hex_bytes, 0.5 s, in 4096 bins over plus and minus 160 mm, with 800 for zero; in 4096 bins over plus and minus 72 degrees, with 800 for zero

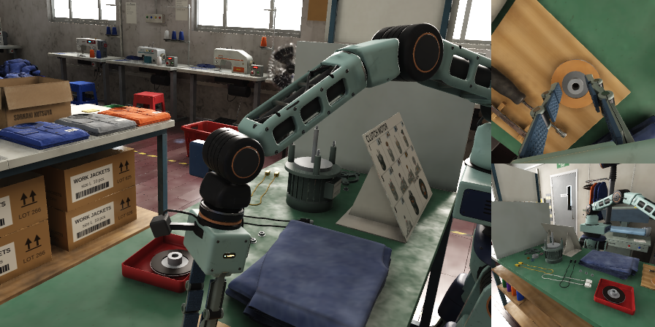R -53 448 547, -16 98 -8, -45 0 89, 47. Base. Camera 520, 1 31 95, 100 -5 0

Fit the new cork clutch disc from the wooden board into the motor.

7B081892C800800800A99800800800
